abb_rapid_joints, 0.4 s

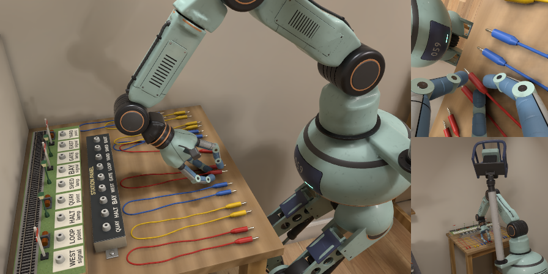R joints -1 39 95 6 80 5, 328 35 18, -70 9 -71, 71 -9 -70, 20, tips 0 -26 146, 13 7 147, -12 6 147. Torso joints 193. Base. Camera 557 744 612, -24 -80 -55, -96 29 0
MoveAbsJ [-1.3,38.5,95.1,6.1,80.2,5.1], vmax, fine, tool0;
g_MoveTo 19.9;
Set_thumb [0.0,-25.8,146.3];
Set_index [12.6,6.8,146.6];
Set_middle [-12.2,6.4,146.7];
Set_torso [193.4];
Set_base [0.0,0.0,0.0];

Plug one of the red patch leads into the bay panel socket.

g_MoveTo 15.3;
Set_thumb [0.0,-19.3,146.3];
Set_index [11.5,6.5,146.2];
Set_middle [-10.9,6.3,146.4];
Set_base [-0.1,0.3,0.0];
